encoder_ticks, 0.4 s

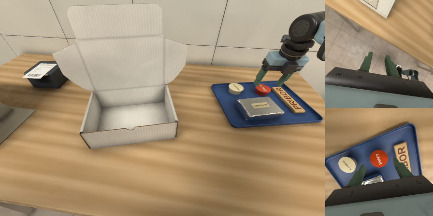R joints 141 55 -114 64 100 -79 20, 627 -507 864, 13 -4 -99, -22 -98 1, 78. L joints 146 109 -82 135 97 -97 26, 331 462 949, 35 -2 -94, -1 -100 1, 36. Torso joints 298. Base. Head -10 45. Camera 227 -14 1201, 70 -12 -71, -17 -98 0
3657,2669,753,2777,3188,1153,2275,78,3711,3287,1112,3589,3154,949,2349,36,298,0,0,2048,1934,2560

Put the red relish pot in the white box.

3597,2660,758,2753,3184,1206,2265,78,3711,3287,1112,3590,3154,950,2349,36,298,0,0,2048,1933,2560
